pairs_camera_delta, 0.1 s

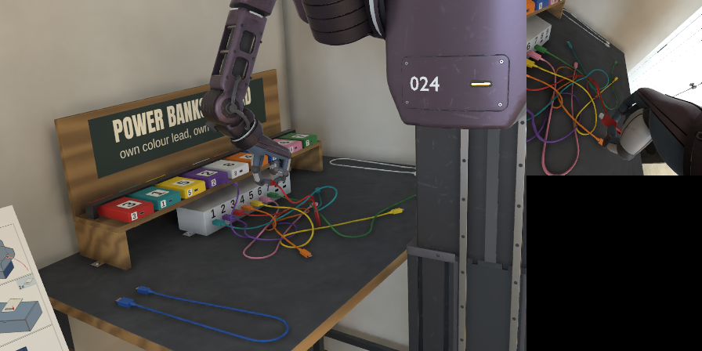R 21 21 1127, 8 95 29, 89 -20 41, 3, tips 15 28 90, 15 48 92, 6 38 53, -8 35 47, -18 35 43. Base. Camera 1322, -9 -95 -29

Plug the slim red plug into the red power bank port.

position x=+1 y=+0 z=+1 rotation rx=-0.1 ry=+0.0 rz=+0.1 grip=-3 thumb thumb_x=+1 thumb_y=+9 thumb_z=-4 index index_x=+2 index_y=-9 index_z=-5 middle middle_x=+0 middle_y=+0 middle_z=+0 ring ring_x=+0 ring_y=-1 ring_z=+1 little little_x=+0 little_y=+0 little_z=+0 | base forward=+0 left=+0 turn_left=+0.0
